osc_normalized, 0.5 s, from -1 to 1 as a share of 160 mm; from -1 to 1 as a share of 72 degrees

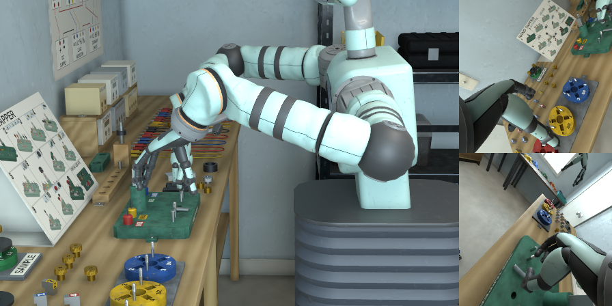R 438 16 81, -1 0 -100, 14 99 0, 15, tips 14 19 91, 15 56 91, 5 37 62. L 402 449 224, 0 0 -100, -94 34 0, 81, tips 13 10 103, 18 -89 104, 3 -90 105. Base. Camera 193 1699 617, 8 -96 -26, -100 -8 -1

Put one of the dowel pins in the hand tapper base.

[-0.017, 0.003, -0.022, 0.000, 0.001, 0.006, 0.73, 0.009, 0.036, 0.000, -0.004, 0.000, -0.002, 0.003, 0.000, 0.009, 0.000, 0.000, 0.000, 0.000, 0.000, 0.000, -1.00, 0.000, 0.000, 0.000, 0.000, 0.000, 0.000, 0.000, 0.000, 0.000, 0.000, 0.000, 0.000]
